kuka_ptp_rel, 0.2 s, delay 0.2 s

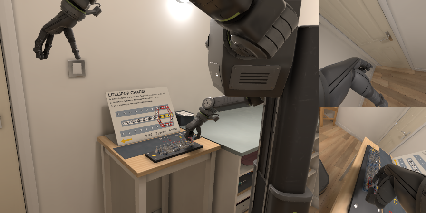R joints -56 9 36 116 72 -51 -66, 149 -376 41, 0 1 -100, 94 34 0, 7, tips 14 26 90, 15 55 92, 5 36 61, -8 35 54, -18 33 50. L joints 123 28 -112 98 83 -67 72, 569 71 460, 0 0 -100, -100 0 0, 81, tips 13 10 103, 18 -89 104, 3 -89 105, -11 -90 102, -24 -88 86. Torso joints 859. Base. Camera 238 682 466, 7 -97 -23, -100 -8 1

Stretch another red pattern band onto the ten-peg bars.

R: PTP_REL {A1 -0.71, A2 0.03, A3 0.56, A4 1.32, A5 0.06, A6 -0.43, A7 0.86}
R: GRIP(5.6)
R: SET_ring({ring_x 0.0, ring_y 0.3, ring_z 0.9})
